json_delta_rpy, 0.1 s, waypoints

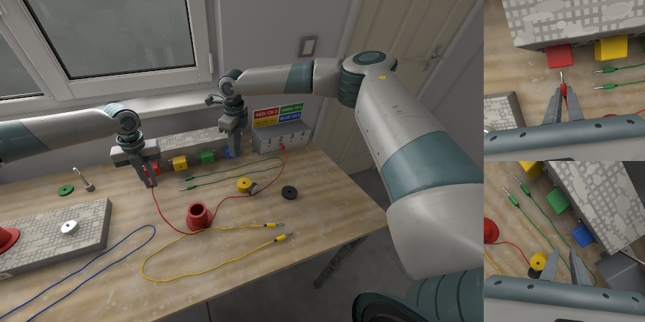R 696 -204 102, 0 0 -100, 70 -71 0, 24. L 675 116 59, 0 0 -100, 0 -100 0, 12. Base. Camera 135 -28 591, 69 -25 -68, -34 -94 0

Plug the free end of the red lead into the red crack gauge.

{"right": {"position": {"x": -0.2, "y": 0.1, "z": 0.1}}, "left": {"position": {"x": 22.1, "y": -2.4, "z": -0.6}, "rotation": {"roll": 0.3, "pitch": -0.1, "yaw": -0.1}, "grip": 0.00}, "base": {"forward": 0.2, "left": 0.0, "turn_left": 0.1}}
